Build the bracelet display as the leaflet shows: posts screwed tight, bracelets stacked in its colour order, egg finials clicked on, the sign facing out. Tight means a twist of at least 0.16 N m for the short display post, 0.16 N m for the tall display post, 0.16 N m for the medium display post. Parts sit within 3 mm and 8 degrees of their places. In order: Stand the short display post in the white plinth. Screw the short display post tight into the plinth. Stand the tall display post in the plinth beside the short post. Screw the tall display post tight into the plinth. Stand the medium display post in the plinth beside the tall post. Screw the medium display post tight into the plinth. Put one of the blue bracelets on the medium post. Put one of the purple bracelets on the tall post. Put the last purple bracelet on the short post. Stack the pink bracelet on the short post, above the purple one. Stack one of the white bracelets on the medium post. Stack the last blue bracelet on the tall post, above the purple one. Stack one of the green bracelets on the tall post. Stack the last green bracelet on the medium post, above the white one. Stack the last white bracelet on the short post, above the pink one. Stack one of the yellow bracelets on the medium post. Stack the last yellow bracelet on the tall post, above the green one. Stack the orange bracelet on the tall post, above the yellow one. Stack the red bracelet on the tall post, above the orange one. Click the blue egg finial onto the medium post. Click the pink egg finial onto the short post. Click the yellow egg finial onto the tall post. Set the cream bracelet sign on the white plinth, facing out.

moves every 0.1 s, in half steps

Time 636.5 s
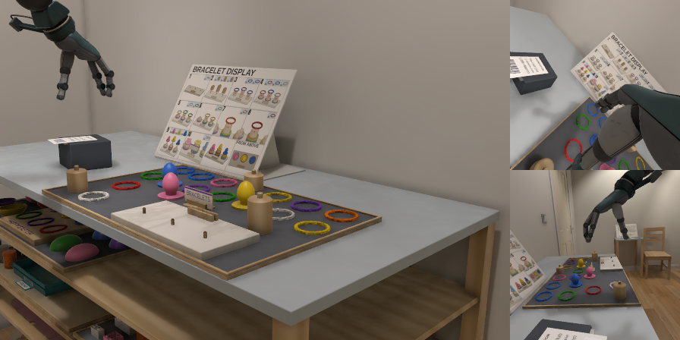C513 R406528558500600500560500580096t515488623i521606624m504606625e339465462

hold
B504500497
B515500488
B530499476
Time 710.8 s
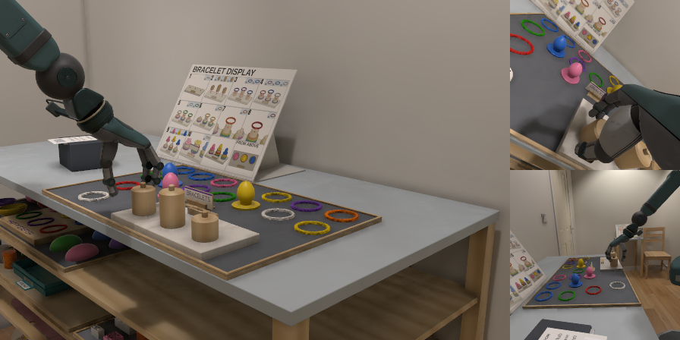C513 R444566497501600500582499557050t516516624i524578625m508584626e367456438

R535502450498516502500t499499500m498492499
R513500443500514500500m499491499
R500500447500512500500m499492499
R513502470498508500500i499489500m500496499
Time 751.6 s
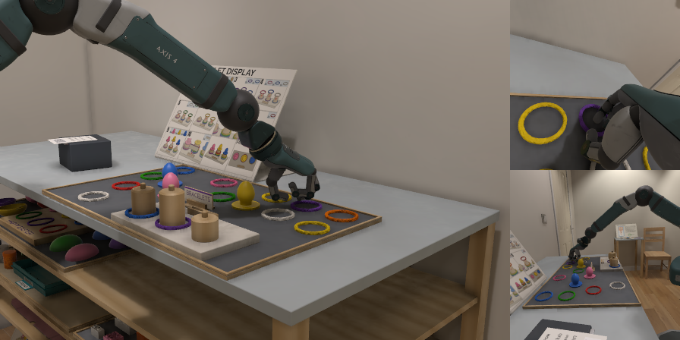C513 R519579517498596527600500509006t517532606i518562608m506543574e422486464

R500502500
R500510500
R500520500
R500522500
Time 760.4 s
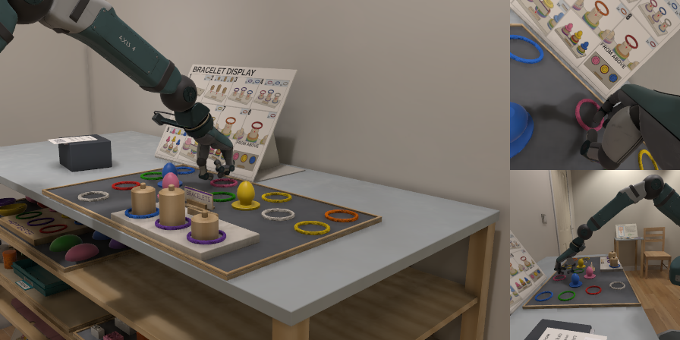C513 R478579557499600499571501571006t517532606i518562608m506544574e407482479

hold
hold
R500500500
hold
R500506500
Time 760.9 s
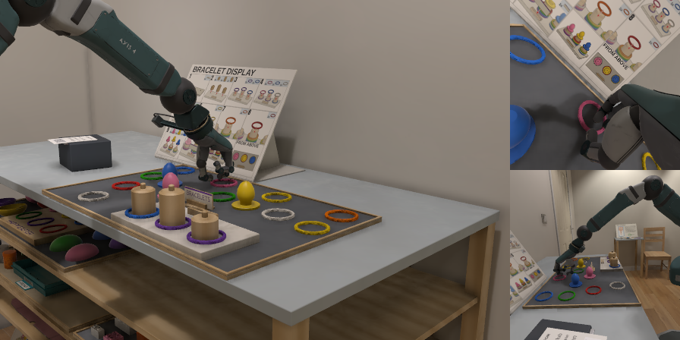C513 R478579558500600500571500571006t517532606i518562608m506544574e407483480

R500514500
R500520500
R500518500
R500512500
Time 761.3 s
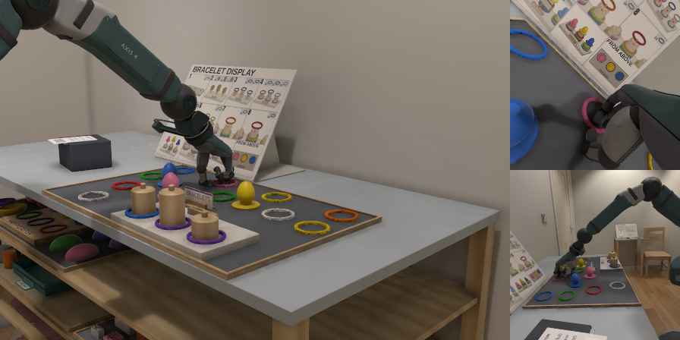C513 R478583558500600500571500571006t517532606i518562608m506544574e408484481

hold
hold
Rt500505500i500496500
hold
Ri500496500
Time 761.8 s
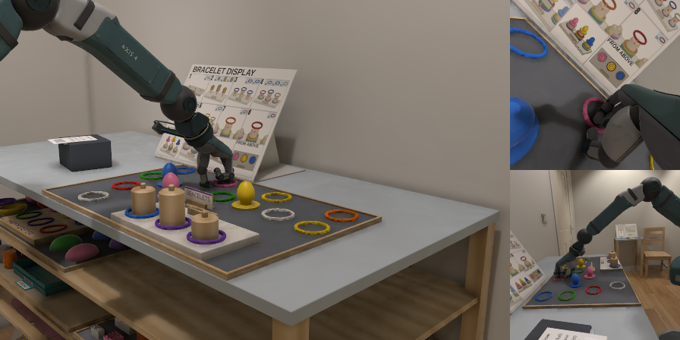C513 R478583558500600500571500571002t517535606i518560607m506544574e408484481

Ri500495500
hold
Rt500501500i500495500
Rt500496500i500495500
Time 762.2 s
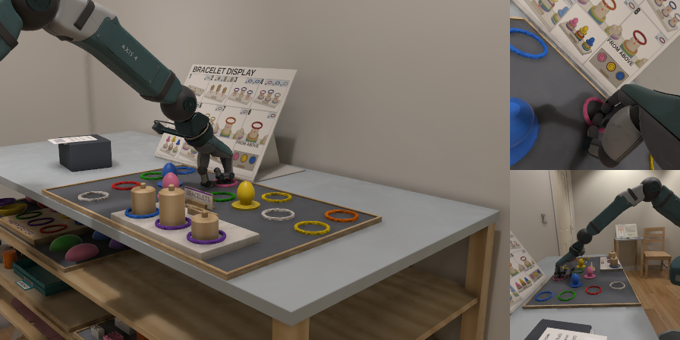C513 R478583558500600500571500571000t517537606i519556608m506544574e408484481

hold
Rt500500499i500499499
Rt501504499i501498498m500500497
hold
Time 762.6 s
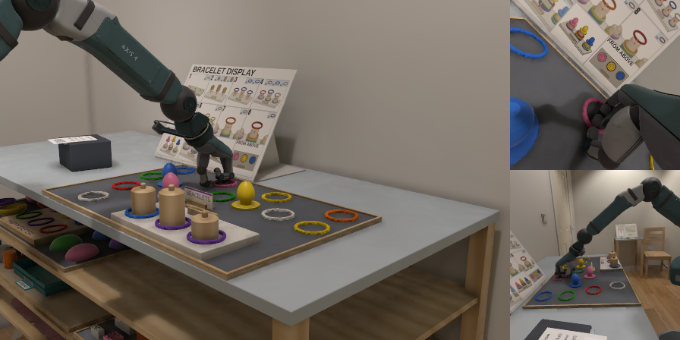C513 R478583558500600500571500571000t518536606i519554607m507544573e408484481

Rm500500497
Rt500503499m500500497
R500494500m500500497
R500486500i500497499m500500497
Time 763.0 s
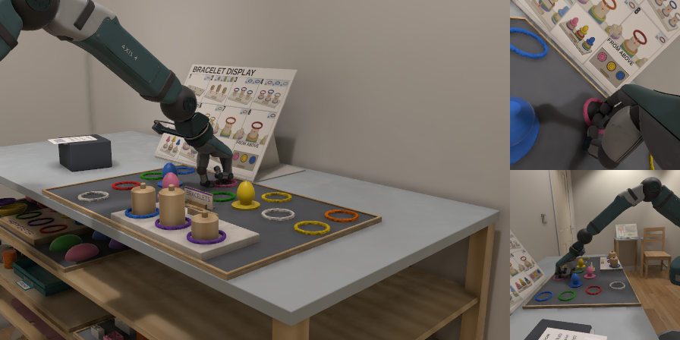C513 R478583558500600500571500571000t518537606i519555607m507544569e408484481

R500476500500498498500m500500497
R499472496
R499474484500502500500m500500497
R499476468498504502500
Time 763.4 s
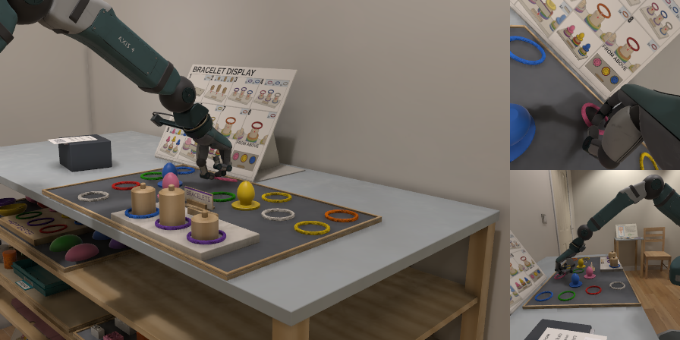C513 R478578557500600500570500571000t518537606i519554608m507544566e406481479

R498474448498506502500
R497474432498508502500
R497474417497512505500
R495476408497512505500
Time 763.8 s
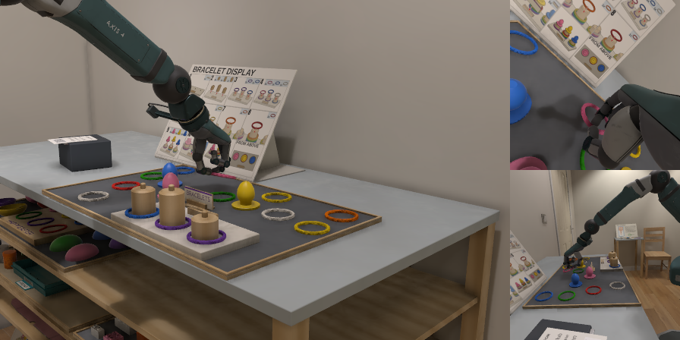C513 R477572543498600499575502566000t518537605i519554608m507544564e403474471

R496476401496514503500
R496478401497514505500
R498480401497514505500
R498480401497516505500
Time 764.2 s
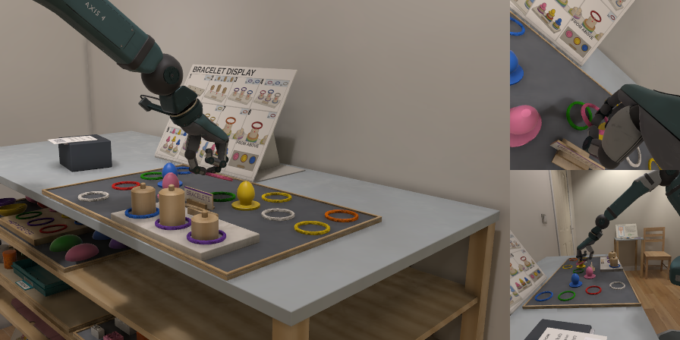C513 R476568522496600497581505558000t518537606i519554608m507544564e397466460

R498480397497516505500
R498482397497516505500
R498484397497518505500
R498484397497518505500
